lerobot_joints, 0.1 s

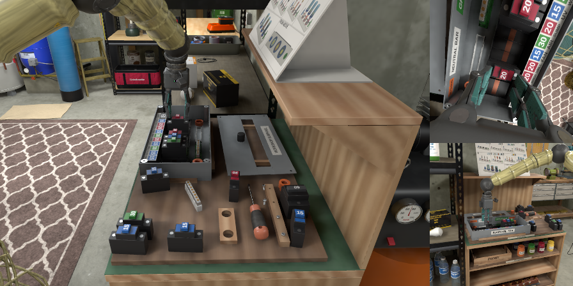R joints 118 6 50 82 -51 -63 -10, 796 107 106, -3 1 -100, -91 41 3, 48. Torso joints 644. Camera 470 -846 558, 38 77 -50, 90 -44 1
{"j1.pos": 118.5, "j2.pos": 5.7, "j3.pos": 50.1, "j4.pos": 82.3, "j5.pos": -50.8, "j6.pos": -62.9, "j7.pos": -10.0, "grip.pos": 43, "t1.pos": 643.7}

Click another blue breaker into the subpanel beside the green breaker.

{"j1.pos": 119.8, "j2.pos": 7.7, "j3.pos": 50.3, "j4.pos": 84.1, "j5.pos": -52.7, "j6.pos": -63.5, "j7.pos": -12.6, "grip.pos": 43, "t1.pos": 644.0}
